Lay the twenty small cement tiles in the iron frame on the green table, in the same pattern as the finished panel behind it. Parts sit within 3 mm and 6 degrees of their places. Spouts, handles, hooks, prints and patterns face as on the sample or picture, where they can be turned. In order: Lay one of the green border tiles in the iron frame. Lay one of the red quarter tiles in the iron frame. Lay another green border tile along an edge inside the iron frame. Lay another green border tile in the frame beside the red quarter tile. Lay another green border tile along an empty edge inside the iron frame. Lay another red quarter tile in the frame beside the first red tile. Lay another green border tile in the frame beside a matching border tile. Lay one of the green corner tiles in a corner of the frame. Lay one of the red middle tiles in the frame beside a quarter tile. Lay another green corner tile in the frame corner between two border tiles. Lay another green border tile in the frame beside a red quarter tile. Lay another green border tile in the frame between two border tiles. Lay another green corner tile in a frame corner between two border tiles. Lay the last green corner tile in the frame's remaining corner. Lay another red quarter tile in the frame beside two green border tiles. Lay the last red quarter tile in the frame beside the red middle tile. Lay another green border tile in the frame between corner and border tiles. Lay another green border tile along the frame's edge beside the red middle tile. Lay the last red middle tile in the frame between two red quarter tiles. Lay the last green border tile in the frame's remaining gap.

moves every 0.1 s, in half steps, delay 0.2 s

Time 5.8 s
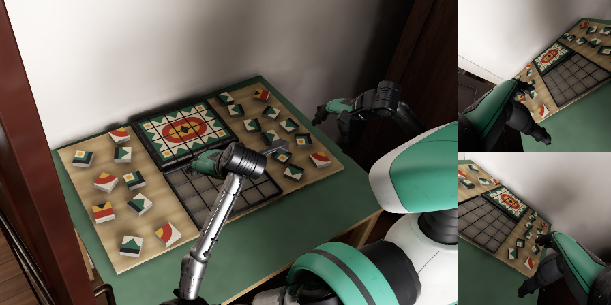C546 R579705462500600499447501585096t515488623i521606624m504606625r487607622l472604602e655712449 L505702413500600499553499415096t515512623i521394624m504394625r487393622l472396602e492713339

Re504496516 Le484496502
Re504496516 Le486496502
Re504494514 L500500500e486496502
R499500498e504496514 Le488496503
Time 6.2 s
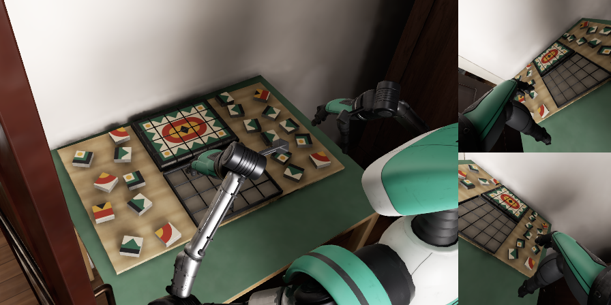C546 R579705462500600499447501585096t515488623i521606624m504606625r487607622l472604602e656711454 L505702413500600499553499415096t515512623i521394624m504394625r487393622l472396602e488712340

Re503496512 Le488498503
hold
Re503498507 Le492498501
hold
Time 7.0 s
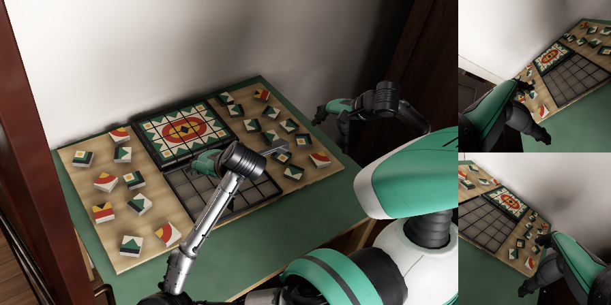C546 R579705462500600499447501585096t515488623i521606624m504606625r487607622l472604602e657709458 L505702413500600499553499415096t515512623i521394624m504394625r487393622l472396602e484711341

hold
hold
L500502500
hold
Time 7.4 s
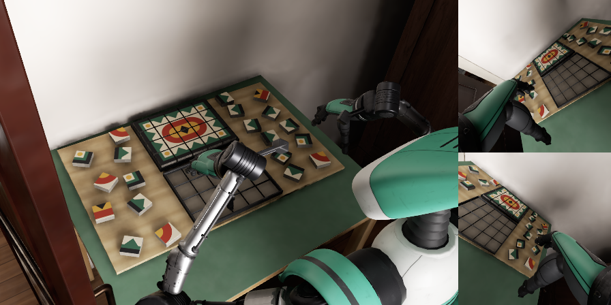C546 R579705462499600500447500585096t515488623i521606624m504606625r487607622l472604602e657709458 L505702413500600499553499415096t515512623i521394624m504394625r487393622l472396602e483711341

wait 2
L498500501
L492498512502502499500
L481498532504506498500e504510516
L466500553505508496500e510520528
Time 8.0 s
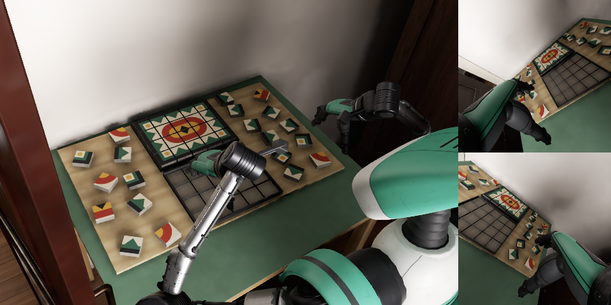C546 R579705462499600500447500585096t515488623i521606624m504606625r487607622l472604602e657709458 L505702413500600499553499415096t515512623i521394624m504394625r487393622l472396602e483711341

Re502494504 L450506573507512495500e517528536
L438516584507512497500e523530540
L428532588507512497500e530534542
L425548590504514500500e533536543
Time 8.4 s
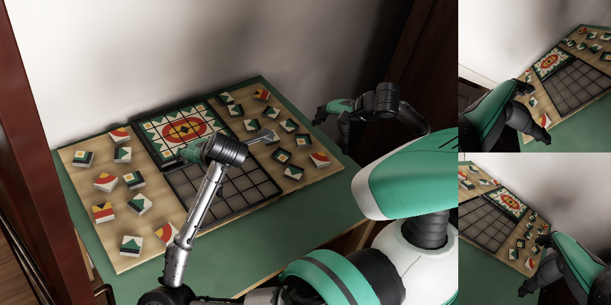C546 R579705462500600500447500585096t515488623i521606624m504606625r487607622l472604602e657709459 L498702424503600503548501412096t515512623i521394624m504394625r487393622l472396602e485714346

L427564585502514504500e537536543
L434578575500512506500e538534538
L445582560499510507500e535530533
L460578545497510508500e530524526
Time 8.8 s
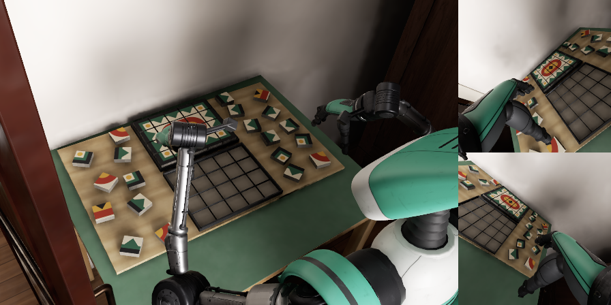C546 R579705462499600500447500585096t515488623i521606624m504606625r487607622l472604602e657709459 L484710441505600505540502408096t515512623i521394624m504394625r487393622l472396602e492721356

L474564532496508506500e526518520
L486540519498504505500e515510511
L494516507499502503500e506506504
hold
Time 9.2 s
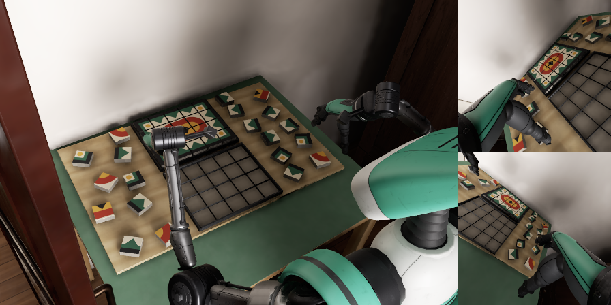C546 R579705462499600500447500585096t515488623i521606624m504606625r487607622l472604602e657709459 L472729454501600501531501405096t515512623i521394624m504394625r487393622l472396602e499726363

hold
R500498500
hold
R498500505 L502500499
R490500517498496501500
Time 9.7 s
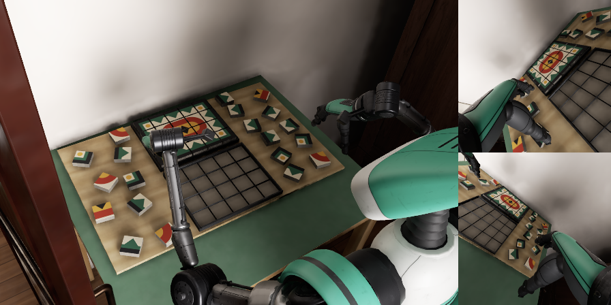C546 R579705462499600500447500585096t515488623i521606624m504606625r487607622l472604602e657709459 L471731455500600501530501405096t515512623i521394624m504394625r487393622l472396602e500727363

R479502539496492502500e490512498
R470506564497488503500e484520494
R466514586498486505500e482522492
R467524603500486504500e482524492
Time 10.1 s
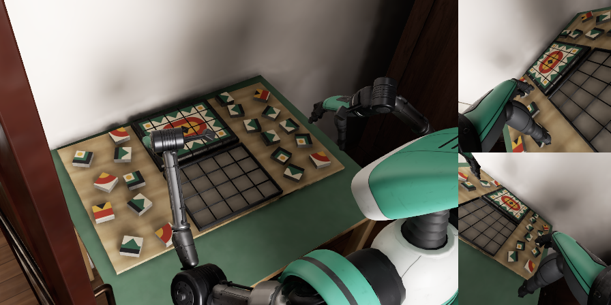C546 R577705465499600499445501584096t515488623i521606624m504606625r487607622l472604602e656710459 L472731455500600501531501405096t515512623i521394624m504394625r487393622l472396602e500727363

R472538616502486504500e478528490
R481552621503486503500e479530487
R490566617506486500500e481530486
R500574604507488497500e484528487
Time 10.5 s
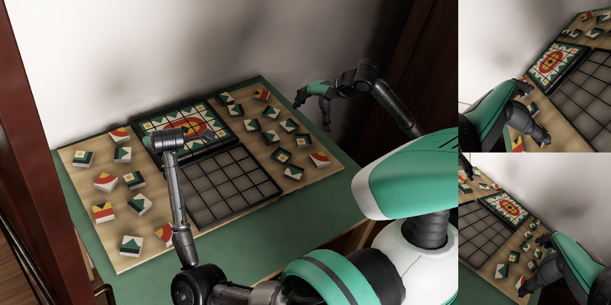C546 R569710488497600496436501577096t515488623i521606624m504606625r487607622l472604602e651715457 L472731455500600501531501405096t515512623i521394624m504394625r487393622l472396602e500726363

R505572585507492497500e486524488
R509560563506494498500e491520489
R507540538506496498500e494514492
R505518517
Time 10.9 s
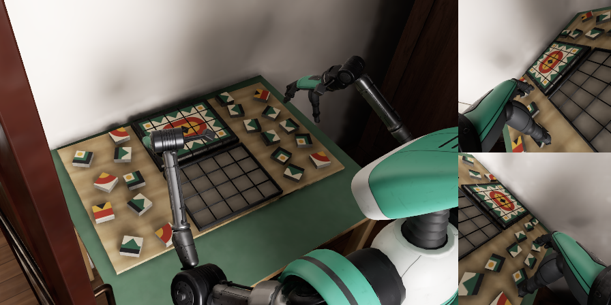C546 R568725510498600499429500570096t515488623i521606624m504606625r487607622l472604602e647720455 L472731455500600501531501405096t515512623i521394624m504394625r487393622l472396602e500727363

hold
hold
R499500498500500500500
hold
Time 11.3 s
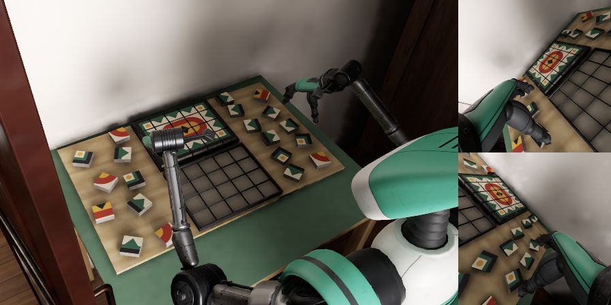C546 R569731516499600501428499569096t515488623i521606624m504606625r487607622l472604602e646722454 L472731455500600501531501405096t515512623i521394624m504394625r487393622l472396602e500726363

Li501500500r500511501l500502501
R500498500 Li502500500m501500500r500542494l502524507
Lm502500500r502564467l506554496
Li502500500m502500500r503553447l507562468
Lr502524454l504540454
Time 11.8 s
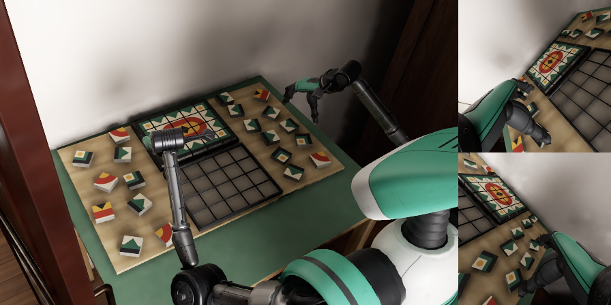C546 R569731516500600501428499569096t515488623i521606624m504606625r487607622l472604602e646722454 L472731455500600501531501405096t515512623i522395624m504394625r487420621l473409608e500726363

Lr501504475l502513464
Ll500500483
Lr500500498
Lr500500498l501500496
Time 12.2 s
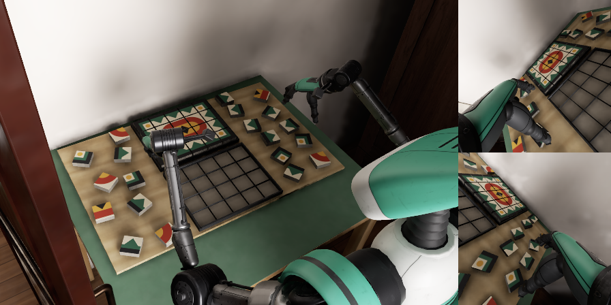C546 R569731516500600501428499569096t515488623i521606624m504606625r487607622l472604602e646722454 L472731455500600501531501405096t515512623i524395624m506394625r490460569l478461564e500726363

Ri501500500r500489501l500498501
Ri502500500m501500500r500458494l502476507
Rm502500500r502436467l506446496
Ri502500500m502500500r503447447l507438468
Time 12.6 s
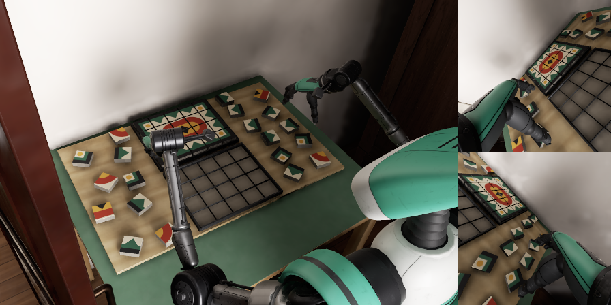C546 R569731516500600501428499569096t515488623i522606624m504606625r487601622l472603603e646722454 L472731455500600501531501405096t515512623i524395624m506394625r490460566l479461560e500726363

Rr502475452l504460454
Rl502487464
hold
Rr500500498
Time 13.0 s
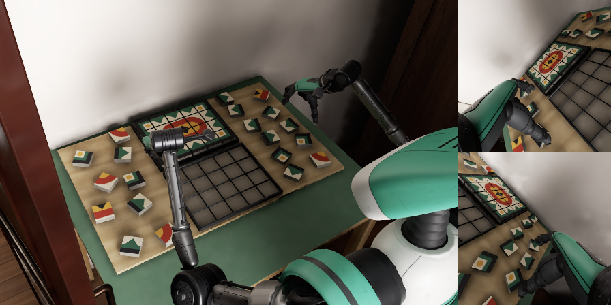C546 R569731516500600501428499569096t515488623i524605624m506606625r490540570l478538570e646722454 L472731455500600501531501405096t515512623i524395624m506394625r490460566l479461559e500726363

Rl501500498 B502500500
B507500500
Rl500500498 B513500500
Rl500500498 B519500499
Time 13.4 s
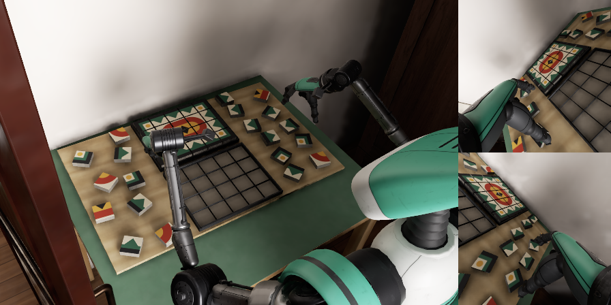C546 R569731516499600501428499569096t515488623i524605624m506606625r490540567l479539563e646722454 L471731455500600501531501405096t515512623i524395624m506394625r490460566l479461559e500726363

B525500499
Rl500500498 B529500500
B532499500
B533499499
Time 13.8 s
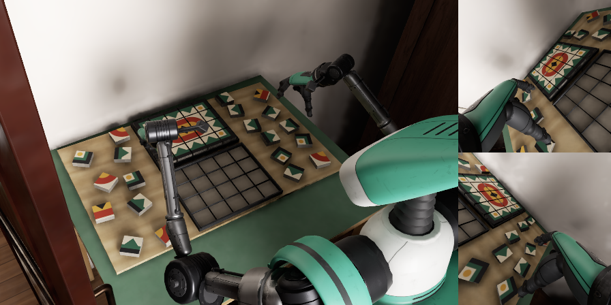C546 R564731524499600501428499569096t515488623i524605624m506606625r490540567l479539561e642722460 L467731463500600501530501405096t515512623i524395624m506394625r490460566l479461559e496727370

B534500499
B533500499
B530500500
B526500500
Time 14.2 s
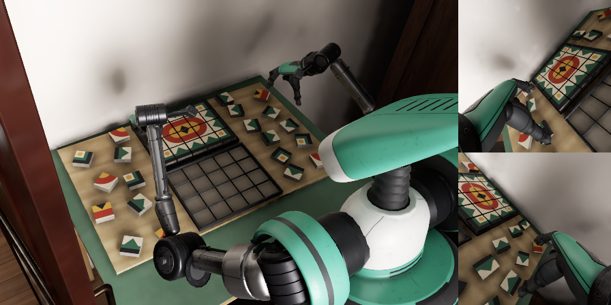C546 R557731537499600501428499569096t515488623i524605624m506606625r490540567l478539559e635722473 L459731476500600501530501405096t515512623i524395624m506394625r490460566l479461559e488727383

B522500500
B517500499
L501498497 B510500499
hold
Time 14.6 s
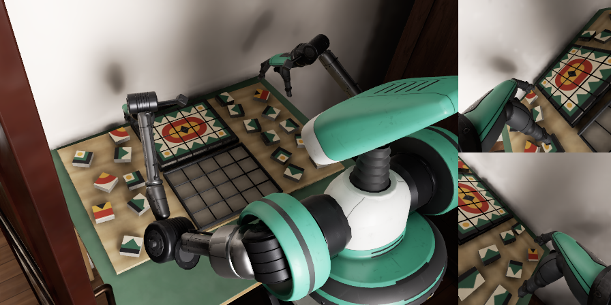C546 R551731545500600501428499569096t515488623i524605624m506606625r490540567l478539559e629722483 L454731485500600501530501405096t515512623i524395624m506394625r490460566l479461559e482726393

hold
hold
hold
hold
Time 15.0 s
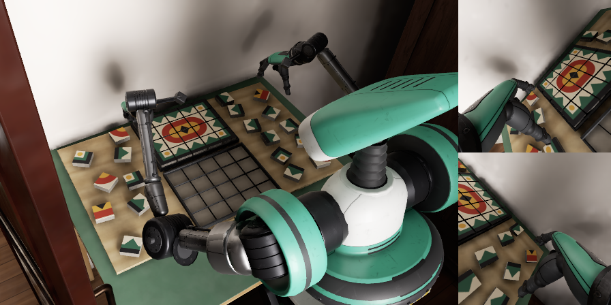C546 R551731547499600501428499569096t515488623i524605624m506606625r490540567l478539559e627722485 L453731487500600501530501405096t515512623i524395624m506394625r490460566l479461559e481726395

hold
hold
hold
R502500499t500503501i500494501m500497500 Lt500497501i500506501m500503500
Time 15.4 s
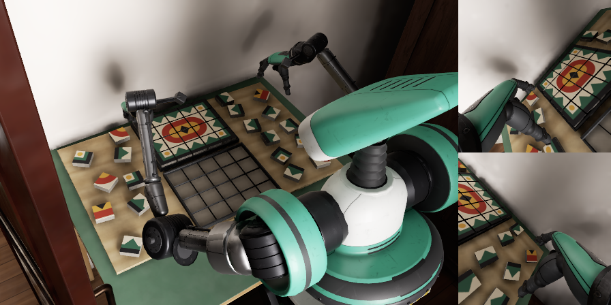C546 R550731547500600501428499569096t515488623i524605624m506606625r490540567l478539559e628722485 L453731487500600501530501405096t515512623i524395624m506394625r490460566l479461559e481727395

R500504500500498500500t500509501i500488501m500491500 Lt500491501i500512501m500509500
R500512500500494500500t500512501i500486501m500488500 Lt500488501i500514501m500512500
R502518499500492500500t500511500i500488500m500488500 Lt500489500i500512500m500512500
R504522500500490500500t500511500i500489500m500488500 Lt500489500i500511500m500512500
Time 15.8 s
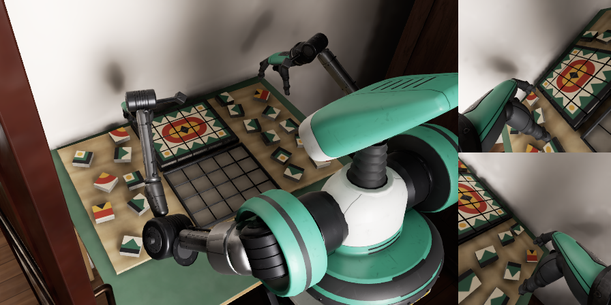C546 R551732547499600501427499569091t515493624i524596626m506601625r490540567l478539559e628722485 L453731487500600501530501405090t515507624i524404626m506399625r490460566l479461559e481727395

R504524500500488500500t500511500i500496500m500488500 Lt500489500i500504500m500512500
R503526501501488502500t500507500i500496500m500495500 Lt500493500i500504500m500505500
R503526501501490502500t500505500i500498500m500495500 Lt500495500i500502500m500504500
R503526501500490500500t500503500m500499500r500500499 Lt500497500
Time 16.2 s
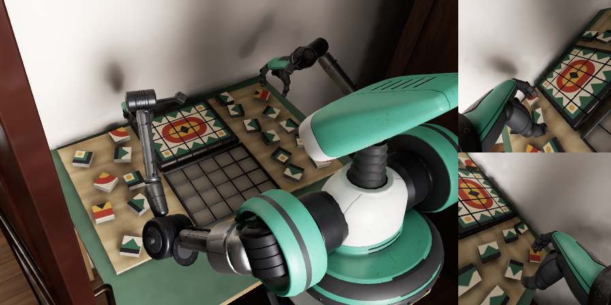C546 R551737547499600501422499562064t515507624i524585626m506586625r490540567l478539559e629723484 L453731487500600501530501405063t515493624i524415626m506414625r490460566l479461559e481727395

R504528500500488500500t500509500i500495500m500495500r500500497l501501498 Lt500491500i500505500m500505500r500500498l500499498
R503526501500488500500t500502500i500499500m500499500r500500499l501500500 Lt500498500i500501500m500501500r500500499l500499500
R503526501500488500500t500499500r500500501 Lt500501500r500499500l500500501
R502528499500488500500 Lr500500501
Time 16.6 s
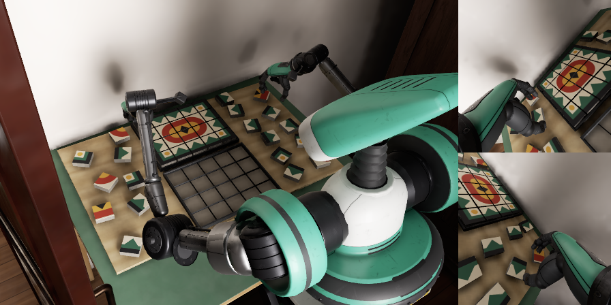C546 R552743548499600501417499556054t515514624i524582626m506582625r490540565l479539558e631725483 L453731487500600501530501405053t515486624i524418626m506418625r490460565l479461559e481727395

R504528500500490500500
R503524501500492500500
R503520501501494502500
R502514499501496502500
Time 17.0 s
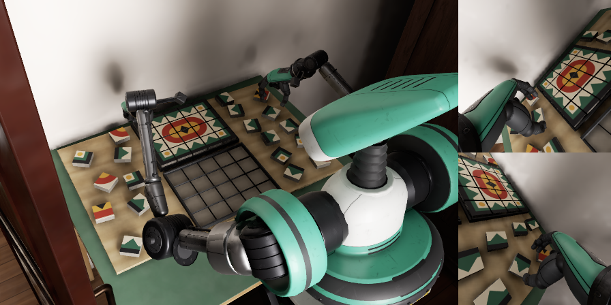C546 R552748548499600501413499549057t515511624i524582626m506583625r490540566l479539559e631726482 L453731487500600501530501405056t515489624i524418626m506417625r490460566l479461560e481727395

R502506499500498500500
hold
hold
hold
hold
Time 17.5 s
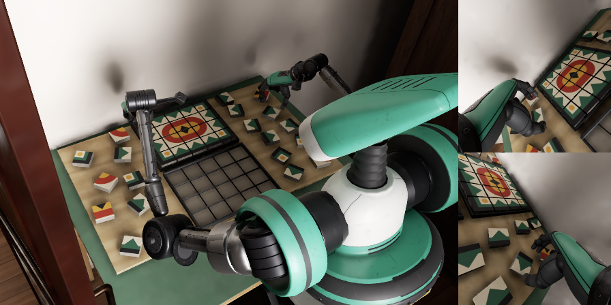C546 R553752548498600501411498546057t515511624i524582626m506583625r490540566l479539559e632727481 L453731487500600501530501405056t515489624i524418626m506417625r490460566l479461560e481727395

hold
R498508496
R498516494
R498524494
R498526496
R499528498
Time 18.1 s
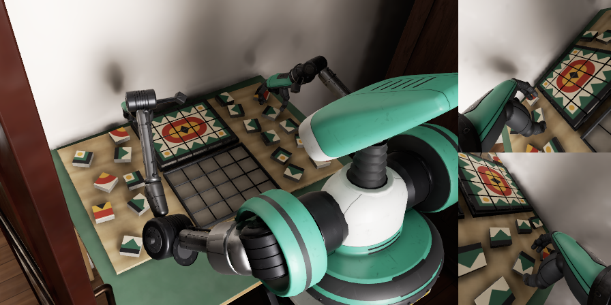C546 R552754547498600501411498546057t515511624i524582626m506583625r490540566l479539559e632728480 L453731487500600501530501405056t515489624i524418626m506417625r490460566l479461560e481727395

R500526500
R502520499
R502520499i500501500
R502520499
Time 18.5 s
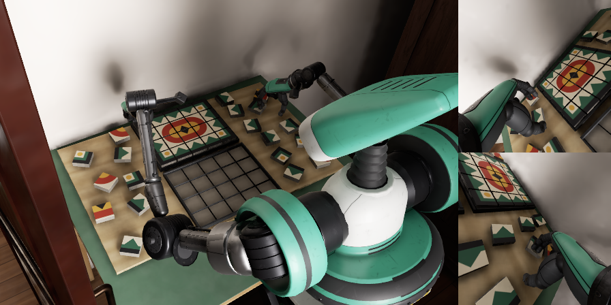C546 R552759547497600501411497546056t515511624i524582625m506582625r490540566l479539559e632730479 L453731487500600501530501405056t515489624i524418626m506417625r490460566l479461560e481726395

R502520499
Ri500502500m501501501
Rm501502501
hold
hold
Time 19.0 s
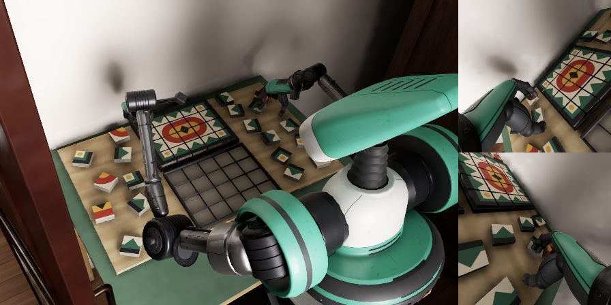C546 R552759547496600502411495546056t515511624i524582625m506582625r490540566l479539559e633730478 L453731486500600501530501405056t515489624i524418626m506417625r490460566l479461560e481727395

R502506499
R502492499i500503501
R496476502m501502501
R491464504i500499500
R473468513m500499500
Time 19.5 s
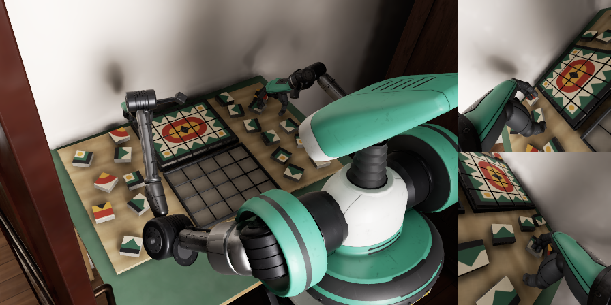C546 R552758547498600501411498546059t515511624i524584626m507584626r490540566l479539559e632730479 L453731487500600501530501405056t515489624i524418626m506417625r490460566l479461560e481727395

R455482523
R448498526
R454506526
R470508517
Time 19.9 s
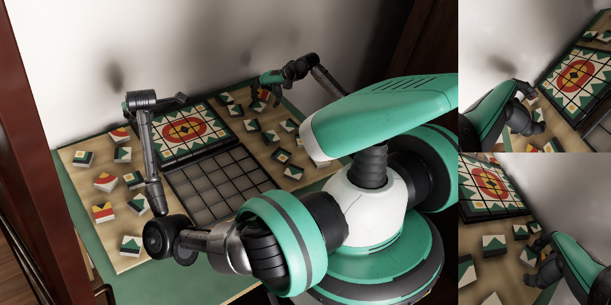C546 R545753551498600500411498546058t515511624i524583625m507583626r490540566l479539559e626726482 L453731487500600501530501405056t515489624i524418626m506417625r490460566l479461560e481726395

R488508507
hold
hold
hold
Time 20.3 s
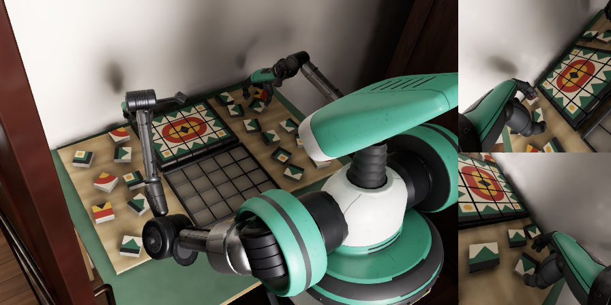C546 R540754554498600501411498546058t515511624i524583625m507583626r490540566l479539559e618723484 L453731487500600501530501405056t515489624i524418626m506417625r490460566l479461560e481727395

hold
hold
R503510501500502500500
R504522500500506500500
R504528500
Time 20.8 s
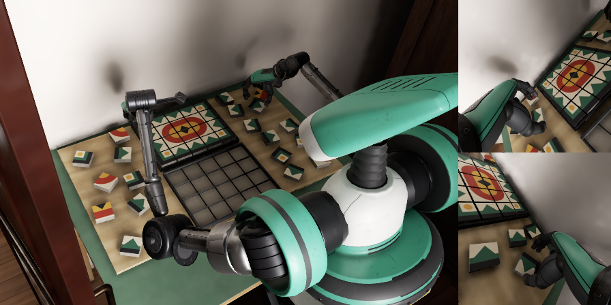C546 R540755554498600501411498546058t515511624i524583625m507583626r490540566l479539559e618723484 L453731487500600501530501405056t515489624i524418626m506417625r490460566l479461560e481727395

R503524501
R502518499
R499512498
hold
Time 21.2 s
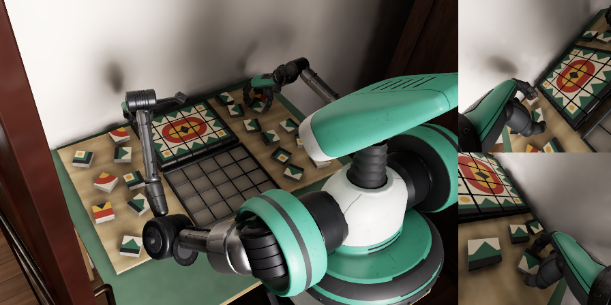C546 R541760554498600501413498549058t515511624i524583625m507583626r490540566l479539559e619725483 L453731487500600501530501405056t515489624i524418626m506417625r490460566l479461560e481727395

hold
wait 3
Rt500505500i500495500m499494499
hold
Rt500505500i500495500
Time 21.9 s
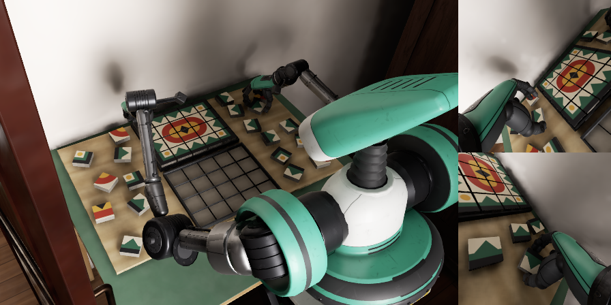C546 R540761554498600501413498548057t515511624i524583625m507583626r490540566l479539559e619725482 L453731487500600501530501405056t515489624i524418626m506417625r490460566l479461560e481727395

Rt500499500i500495500m500495500
Rt500499500i500495500m500499500
Rt500503500i500499500
Rt501513499i499498500m500498500r500501498l500501499
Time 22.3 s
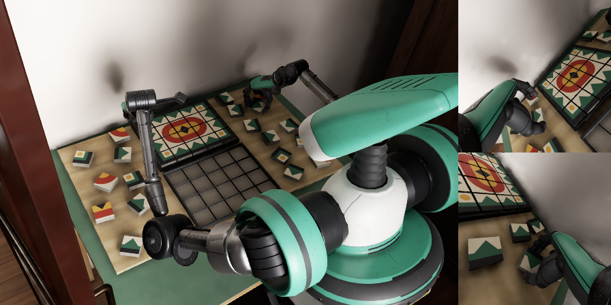C546 R540761554498600501413498548049t515513624i524577625m506577625r490540566l479539559e619725482 L453731487500600501530501405056t515489624i524418626m506417625r490460566l479461560e481727395

Rt501521497i499494499m500493498r500500497l500500497
R500492500t501521496i499491498m500491497l501500497 L498500501
R500480500t501521496i499488498m500488497r500500497l501500497 L497502503500498500500
R499468498r500500497l501501497 L493506509500496500500
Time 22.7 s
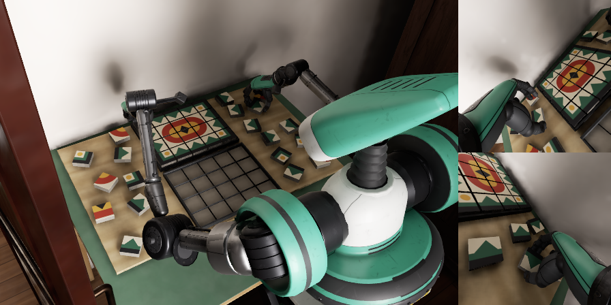C546 R540761554498600501413498548046t515517624i523577626m506577625r490540564l479539558e619725482 L453731487500600501530501405056t515489624i524418626m506417625r490460566l479461560e481727395

R500460494500502500500 L484514518503494501500
R493462479500506500500r500500497l500500498 L475520523503490501500
R481472454500510500500l500500498 L471524529503488501500
R468484429500516500500 L468526533503488501500
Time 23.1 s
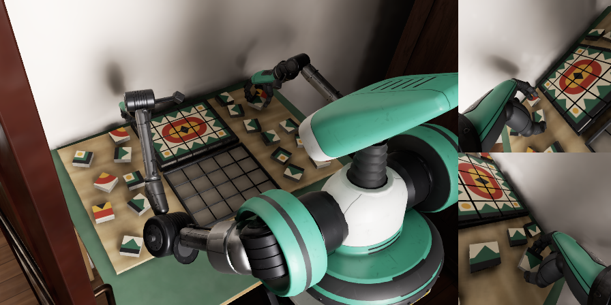C546 R540754553498600501413498550045t515516624i524576625m506576625r490540561l479540554e619724483 L450733490500600501534502406056t515489624i524418626m506417625r490460566l479461560e481726396

R459490407500522500500r500501497l500501498 L468526533503486503500
R453496392500524500500 L468524533503486503500
R449500389500526500500 L468524533505488502500
R450500391497526499500 L468526533505488502500
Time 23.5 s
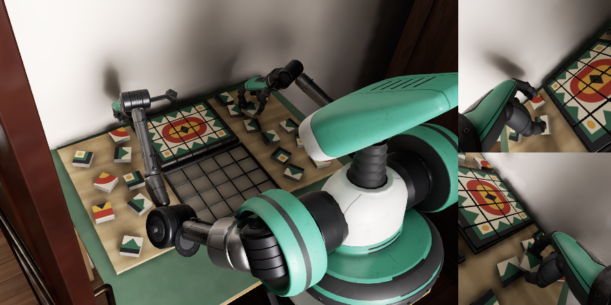C546 R533751536498600502421498561045t515516624i524576625m506576625r490540558l479540552e621729479 L443739497499600503543503410057t515489624i524418626m506417625r490460566l479461560e482724401

R449500389497524499500r500501499l500501499 L468528533503486501500
R449500389500524500500 L466526534503486501500
R452500390500526500500e458512476 L467526535503486503500
R457502403498522501500r499502499e467492499 L473526529503488503500
